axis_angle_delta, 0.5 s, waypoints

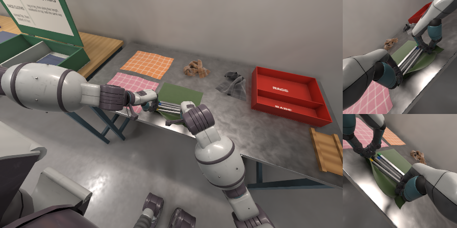R 524 97 20, 4 2 -100, 93 37 4, 0, tips 19 64 147, 32 57 151, 6 67 154. L 499 272 49, 12 -4 -99, -95 27 -13, 0, tips 21 -57 150, 26 -69 154, 5 -66 153. Base. Head 24 57. Camera 197 28 584, 49 22 -84, 41 -91 0

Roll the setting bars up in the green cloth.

right position: 0.2 0.0 0.6; rotation: -0.28 0.96 -0.03 0.4; thumb: 0.7 1.5 -0.8; index: -0.3 -1.0 -0.5; middle: 0.1 -1.0 -0.5
left position: 0.3 0.0 0.2; rotation: -0.09 1.00 -0.01 0.8; thumb: 0.4 -2.1 -0.9; index: 0.2 2.0 -0.9; middle: 0.1 0.7 -0.3
head: -0.1 0.0
